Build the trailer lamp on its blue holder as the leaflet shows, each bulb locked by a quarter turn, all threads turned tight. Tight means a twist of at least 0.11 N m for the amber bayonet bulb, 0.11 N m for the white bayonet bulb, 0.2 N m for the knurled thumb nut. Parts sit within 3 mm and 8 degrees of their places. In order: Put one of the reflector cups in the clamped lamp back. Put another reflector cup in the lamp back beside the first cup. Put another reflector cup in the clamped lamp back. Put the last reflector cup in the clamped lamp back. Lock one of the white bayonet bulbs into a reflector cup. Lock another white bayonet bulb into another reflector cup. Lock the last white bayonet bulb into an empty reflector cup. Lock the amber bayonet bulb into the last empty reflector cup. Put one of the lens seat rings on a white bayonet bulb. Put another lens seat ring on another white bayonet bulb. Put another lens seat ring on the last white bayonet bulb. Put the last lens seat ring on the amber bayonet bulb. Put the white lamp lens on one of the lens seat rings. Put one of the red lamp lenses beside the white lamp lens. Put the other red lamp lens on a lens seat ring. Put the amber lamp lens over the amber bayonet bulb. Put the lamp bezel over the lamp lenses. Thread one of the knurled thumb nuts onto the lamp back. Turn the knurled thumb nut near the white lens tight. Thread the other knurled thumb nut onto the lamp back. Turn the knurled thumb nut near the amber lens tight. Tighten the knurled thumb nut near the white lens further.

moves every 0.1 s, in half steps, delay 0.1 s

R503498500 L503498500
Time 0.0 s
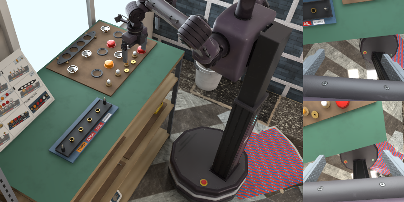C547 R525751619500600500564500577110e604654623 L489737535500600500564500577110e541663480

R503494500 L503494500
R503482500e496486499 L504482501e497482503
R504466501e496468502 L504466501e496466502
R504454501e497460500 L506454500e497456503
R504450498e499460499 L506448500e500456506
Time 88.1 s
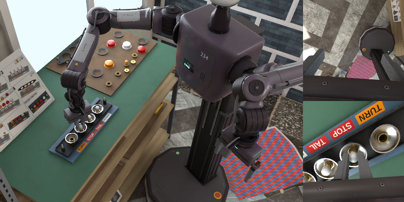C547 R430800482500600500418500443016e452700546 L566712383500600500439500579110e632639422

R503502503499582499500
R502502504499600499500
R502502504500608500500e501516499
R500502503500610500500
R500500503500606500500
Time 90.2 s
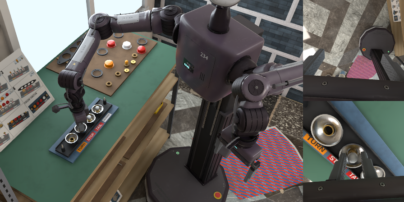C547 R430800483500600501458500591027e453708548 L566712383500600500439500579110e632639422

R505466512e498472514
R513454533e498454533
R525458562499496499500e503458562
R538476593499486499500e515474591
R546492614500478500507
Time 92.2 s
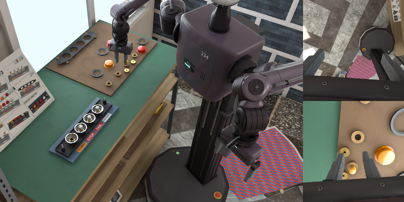C547 R472791588500600500403500522034e528687619 L566712383500600500439500579110e632638421

R523528555500494500500e524496497
R510530522e504506501
R502522504
hold
hold
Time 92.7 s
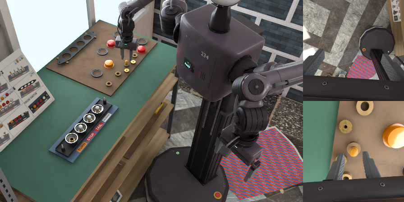C547 R476798600500600499401500516034e534686619 L566712383500600500439500579110e631638421

hold
hold
hold
hold
R501500499
hold
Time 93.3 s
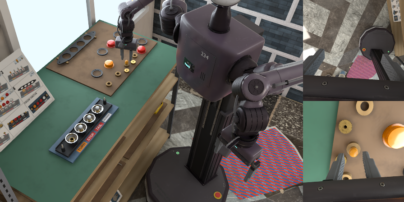C547 R476798600500600500401500517034e534686619 L566712383500600500439500579110e631638421

hold
R503498500
hold
R503500500
R503508500
R501518501
R501522501
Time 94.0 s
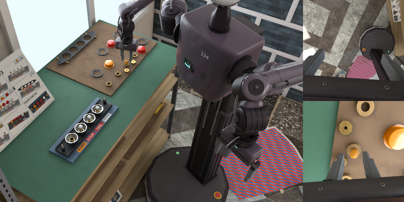C547 R476800600500600499401500517034e534686619 L566712383500600500439500579110e631638421

R501518501501500501500
R503510500
hold
hold
R501498499500500500474
hold
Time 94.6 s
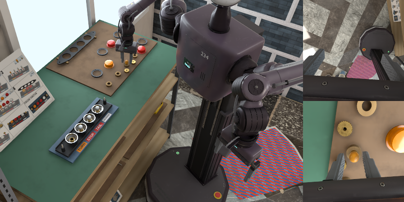C547 R477803600500600500401500516034e532687619 L566712383500600500439500579110e631638421

R501500501
hold
hold
hold
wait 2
R503488500
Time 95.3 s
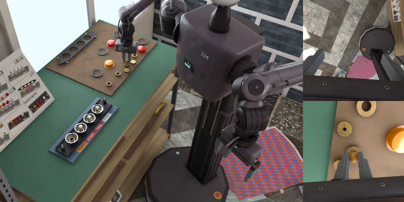C547 R476803600500600500401500516016e532687619 L566712383500600500439500579110e631638421

R501472499
R497450489
R491434474e515488498
R480438444500496500500
R467454414500492500500
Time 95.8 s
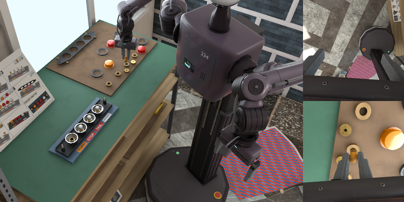C547 R476795598500600500401500516016e535685619 L566712383500600500439500579110e631638421

R457474395499488499500
R454490386499484499500e391526496
R452496382500480500500e380536487
R451494384500478500500
R454494384500476500500
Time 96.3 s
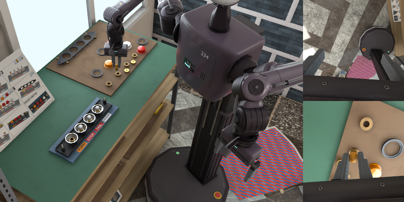C547 R464786569500600500400500503016e511690618 L566712383500600500439500579110e631638421

R455494382500474500500
R457496383500472500500
R455496382499472501500
R455496382499472501500
R454494384499474501500e409514397
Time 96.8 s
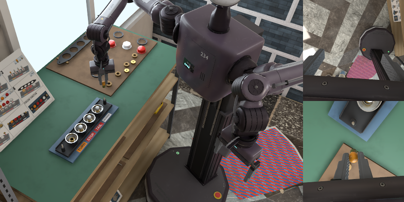C547 R450785536500600500402500478016e477697600 L566712383500600500439500579110e632639422

R454494384499474501500e420504391
R455494382499474501500e431488385
R457494383500474500500e442468376 Le497498495
R454494384499476501500e456454369 Le496502496
R453494385499478501500e470458369
